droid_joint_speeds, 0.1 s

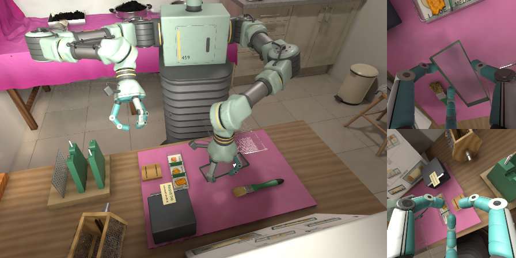R joints 103 61 -94 137 -147 90 22, 498 -237 199, 66 10 -74, -61 -50 -61, 31, tips 0 -23 133, 20 12 133, -20 12 132. L joints 96 8 -108 68 -105 91 -131, 579 22 58, 0 0 -100, -95 -31 0, 70, tips 0 51 147, 33 -21 146, -33 -21 146. Torso joints 301. Base. Camera 1051 -125 688, -73 9 -67, 12 99 1

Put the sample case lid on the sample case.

[-0.01, 0.11, 0.01, -0.01, -0.01, -0.03, -0.10, 0.78, 0.000, 0.000, 0.000, 0.000, 0.000, 0.000, 0.000, 0.000, 0.000, 0.03, -0.13, 0.06, -0.07, -0.02, 0.10, 0.77, 0.61, 0.000, 0.000, 0.000, 0.000, 0.000, 0.000, 0.000, 0.000, 0.000, 0.000, 0.000, 0.000, 0.00]
